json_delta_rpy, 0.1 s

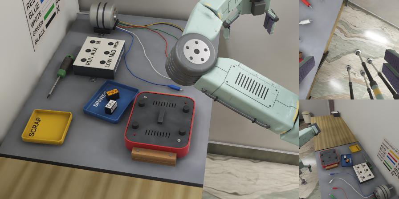R 452 -357 198, -2 -9 -100, -87 -49 6, 120. Base. Camera 453 708 886, 20 -70 -68, -96 -27 0

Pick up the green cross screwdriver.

{"base": {"forward": 4.1, "left": -16.2, "turn_left": 0.9}}
